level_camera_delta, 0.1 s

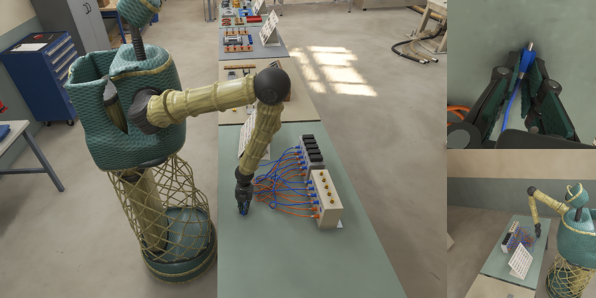R 48 1122 863, -1 100 -7, -97 0 23, 14. Base. Camera 1141, -3 65 76, 100 5 0

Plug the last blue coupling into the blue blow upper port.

R500496501500500500486 B500500500
